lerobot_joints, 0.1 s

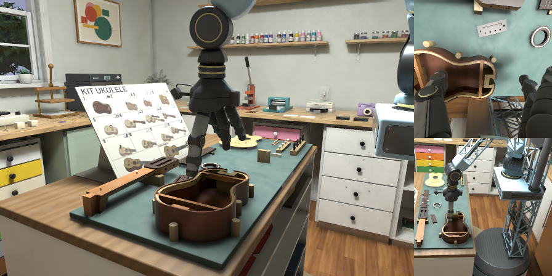R joints -67 32 -36 119 23 38 106, 501 316 120, 4 -8 -100, 1 -100 8, 152, tips 0 -88 177, 30 123 158, 0 89 178, -30 125 157. Torso joints 541. Base. Camera 197 908 307, 46 -86 -22, -88 -47 1
{"j1.pos": -67.0, "j2.pos": 32.0, "j3.pos": -36.4, "j4.pos": 119.1, "j5.pos": 22.6, "j6.pos": 37.7, "j7.pos": 105.9, "grip.pos": 100, "thumb_x.pos": 0.0, "thumb_y.pos": -88.3, "thumb_z.pos": 177.5, "index_x.pos": 30.3, "index_y.pos": 123.3, "index_z.pos": 158.3, "middle_x.pos": 0.0, "middle_y.pos": 89.3, "middle_z.pos": 178.3, "ring_x.pos": -30.3, "ring_y.pos": 124.6, "ring_z.pos": 157.0, "t1.pos": 541.2, "forward.pos": 0.0, "left.pos": 0.0, "turn_left.pos": 0.0}

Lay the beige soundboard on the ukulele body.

{"j1.pos": -66.5, "j2.pos": 31.8, "j3.pos": -36.4, "j4.pos": 119.4, "j5.pos": 22.6, "j6.pos": 37.5, "j7.pos": 105.4, "grip.pos": 100, "thumb_x.pos": 0.0, "thumb_y.pos": -91.5, "thumb_z.pos": 175.6, "index_x.pos": 30.3, "index_y.pos": 124.5, "index_z.pos": 157.5, "middle_x.pos": 0.0, "middle_y.pos": 88.5, "middle_z.pos": 178.0, "ring_x.pos": -30.3, "ring_y.pos": 125.5, "ring_z.pos": 156.7, "t1.pos": 541.2, "forward.pos": 0.0, "left.pos": 0.0, "turn_left.pos": 0.0}
